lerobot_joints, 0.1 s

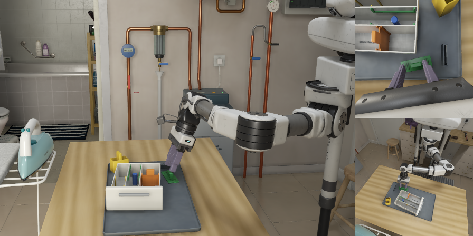R joints -42 96 89 123 106 88 89, 700 -121 50, 35 6 -93, 17 -99 0, 45. Torso joints 574. Camera 850 1208 604, -12 -95 -28, -99 12 1
{"j1.pos": -42.4, "j2.pos": 95.8, "j3.pos": 89.3, "j4.pos": 123.1, "j5.pos": 105.7, "j6.pos": 87.6, "j7.pos": 88.7, "grip.pos": 41, "t1.pos": 574.5}

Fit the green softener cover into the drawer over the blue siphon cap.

{"j1.pos": -41.8, "j2.pos": 95.8, "j3.pos": 89.4, "j4.pos": 122.6, "j5.pos": 105.8, "j6.pos": 87.6, "j7.pos": 88.5, "grip.pos": 41, "t1.pos": 574.5}
